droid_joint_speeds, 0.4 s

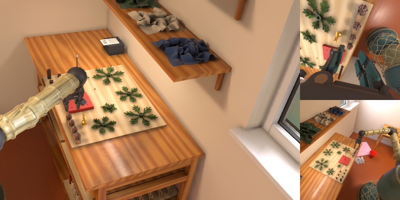R joints 117 45 71 105 -54 -73 -53, 697 -105 996, -10 36 -93, -96 -27 0, 42. Torso joints 513. Camera 699 -1457 2084, 21 77 -61, 98 -18 12

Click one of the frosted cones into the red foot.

[-0.12, -0.13, -0.08, 0.12, -0.14, 0.28, 0.17, 0.63, -0.003]
